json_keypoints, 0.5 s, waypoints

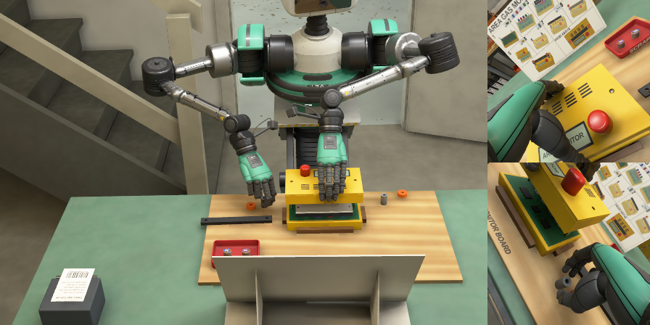R 481 -163 41, 1 1 -100, 87 50 2, 29, tips 15 25 124, 24 69 125, 6 69 126, -10 40 66, -21 39 60. L 538 1 124, -1 -3 -100, -100 1 1, 96, tips 15 20 119, 21 -113 120, 4 -111 123, -12 -111 120, -28 -105 102. Base. Camera 2077 -64 1151, -85 -8 -53, -6 100 -6
{"right": {"points": [479.3, -165.1, 160.8, 459.6, -175.6, 40.3, 502.5, -151.1, 41.3], "thumb": [15.1, 24.6, 124.2], "index": [23.7, 68.9, 125.5], "middle": [6.2, 69.1, 125.6], "ring": [-9.6, 40.0, 66.4], "little": [-21.0, 39.3, 59.9]}, "left": {"points": [539.3, 5.2, 244.0, 479.8, 1.5, 124.8, 595.8, 0.8, 123.4], "thumb": [14.8, 19.6, 119.3], "index": [21.3, -112.6, 120.3], "middle": [4.2, -111.4, 122.8], "ring": [-12.0, -111.5, 119.6], "little": [-28.5, -105.1, 101.8]}, "base": [0.0, 0.0, 0.000]}

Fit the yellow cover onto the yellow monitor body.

{"right": {"points": [479.3, -165.0, 160.7, 459.5, -175.5, 40.3, 502.5, -151.0, 41.3], "thumb": [15.2, 24.5, 124.3], "index": [23.6, 68.1, 125.5], "middle": [6.2, 69.3, 125.7], "ring": [-9.7, 40.7, 65.9], "little": [-20.8, 39.3, 60.0]}, "left": {"points": [538.5, 5.5, 240.6, 479.1, 1.6, 121.4, 595.1, 1.0, 120.0], "thumb": [12.4, 2.3, 123.1], "index": [20.7, -97.1, 125.1], "middle": [4.7, -102.3, 124.4], "ring": [-12.2, -105.9, 120.8], "little": [-28.4, -105.5, 101.7]}, "base": [0.1, 0.0, 0.000]}
